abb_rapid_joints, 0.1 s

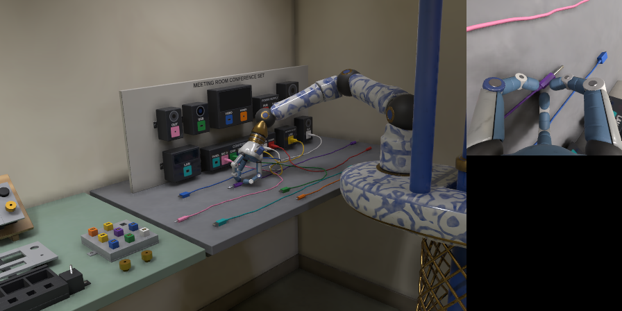R joints 34 78 69 93 -48 43 6, 556 216 16, -1 58 -82, 86 43 29, 19, tips 0 -18 132, 15 9 133, -15 9 132. Torso joints 513. Base. Camera -556 1262 526, 71 -65 -26, -69 -73 -5
MoveAbsJ [34.0,77.7,68.9,93.5,-48.2,42.8,6.1], vmax, fine, tool0;
g_MoveTo 19.3;
Set_thumb [0.0,-17.8,132.1];
Set_index [15.1,9.3,133.0];
Set_middle [-14.9,9.0,132.3];
Set_torso [512.7];
Set_base [0.0,0.0,0.0];

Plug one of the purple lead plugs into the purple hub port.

MoveAbsJ [33.6,78.2,68.4,93.3,-48.5,42.3,6.0], vmax, fine, tool0;
g_MoveTo 19.1;
Set_thumb [0.0,-18.3,132.3];
Set_index [14.9,9.3,133.1];
Set_middle [-14.8,9.0,132.3];
Set_base [0.2,0.0,0.0];
